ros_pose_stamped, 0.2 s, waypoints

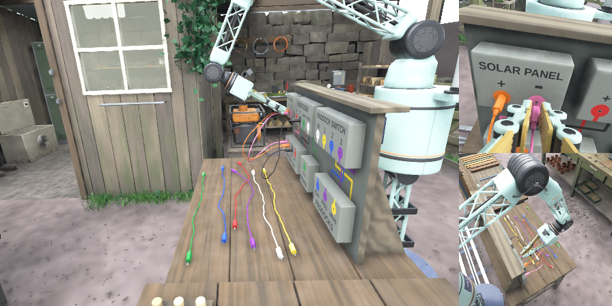R 549 -57 301, -87 0 -50, 0 100 0, 13. Camera 757 1141 494, 2 -95 -32, -100 -1 -4
pose: {position: {x: 0.5492, y: -0.0569, z: 0.3006}, orientation: {x: 0.002, y: -0.866, z: 0.000, w: 0.500}}
gripper: {position: 0.0134}

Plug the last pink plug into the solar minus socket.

pose: {position: {x: 0.5309, y: -0.0565, z: 0.3002}, orientation: {x: 0.002, y: -0.866, z: 0.000, w: 0.501}}
gripper: {position: 0.0000}
